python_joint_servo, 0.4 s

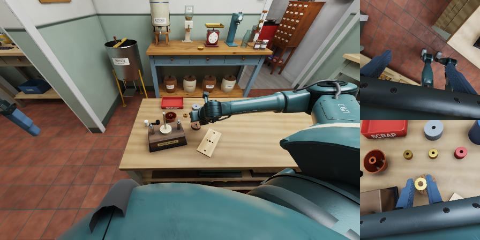R joints 76 65 -101 119 -148 62 83, 489 -289 80, 61 -9 -78, -16 -99 -1, 25. L joints 121 60 -104 106 -72 98 -135, 421 292 300, 0 0 -100, 0 -100 0, 110. Torso joints 403. Base. Head -23 46. Camera 104 -32 532, 64 -27 -72, -39 -92 0
right.servo_j([1.326, 1.130, -1.763, 2.085, -2.576, 1.082, 1.455])
right.gripper.move(0.025)
left.servo_j([2.107, 1.054, -1.822, 1.855, -1.260, 1.709, -2.351])
left.gripper.move(0.110)
torso.move(0.403)
base.move(0.000, 0.000, 0.000)
head.move(-0.398, 0.799)

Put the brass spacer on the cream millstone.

right.servo_j([1.490, 1.019, -1.676, 2.232, -2.381, 1.362, 1.495])
right.gripper.move(0.012)
head.move(-0.397, 0.798)
